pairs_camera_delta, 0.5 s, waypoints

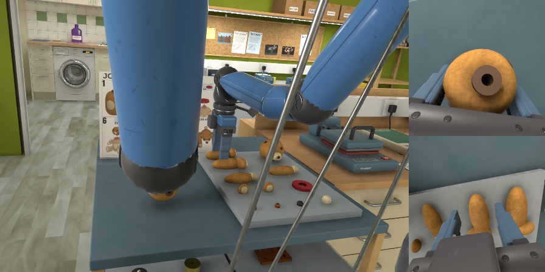R 50 48 985, -8 95 30, -28 -31 91, 58. L -113 107 779, -27 90 36, 16 -32 93, 81. Base. Camera 417, 8 -95 -31

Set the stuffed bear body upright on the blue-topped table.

R: position x=+0 y=+0 z=+0 | L: position x=-31 y=-11 z=+4 rotation rx=+2.9 ry=-5.4 rz=+25.0 grip=-9 | base forward=+0 left=+0 turn_left=+0.0
